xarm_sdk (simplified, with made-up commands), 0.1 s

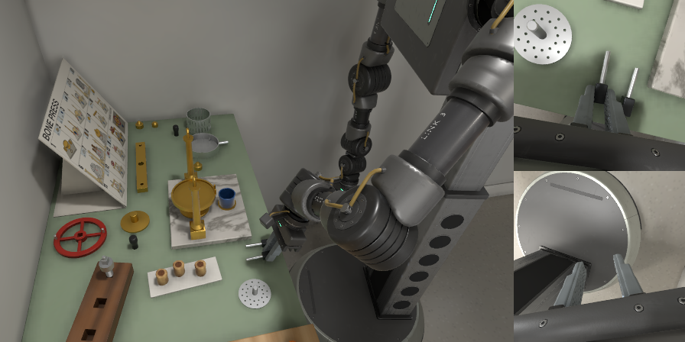R 84 -172 523, 3 24 -97, 47 -86 -19, 40. L 398 207 781, 36 10 -93, 26 -96 0, 15. Base. Camera 491 785 1572, -6 -75 -66, -100 3 6
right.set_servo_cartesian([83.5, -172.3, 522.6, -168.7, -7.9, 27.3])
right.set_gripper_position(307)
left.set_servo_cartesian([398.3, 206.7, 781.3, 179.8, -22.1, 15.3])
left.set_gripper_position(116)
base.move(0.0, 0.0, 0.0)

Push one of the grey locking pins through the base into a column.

right.set_servo_cartesian([83.3, -172.2, 522.7, -168.7, -7.9, 27.3])
left.set_servo_cartesian([420.8, 206.3, 805.1, 179.8, -22.1, 14.8])
left.set_gripper_position(0)
base.move(-0.2, 0.0, 0.0)
